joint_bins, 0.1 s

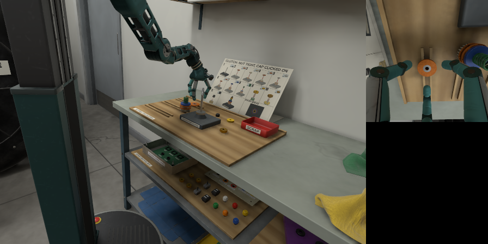R joints -50 38 55 -32 -69 -124, 470 384 75, 0 0 -100, -100 2 0, 72, tips 0 -45 152, 38 22 152, -38 22 153. Torso joints 760. Base. Camera 153 -738 398, 20 90 -38, 98 -19 6

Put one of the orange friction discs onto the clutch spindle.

127 130 119 126 133 133 125 128 128 128 128 128 128 128 128 128 128 128 128 128
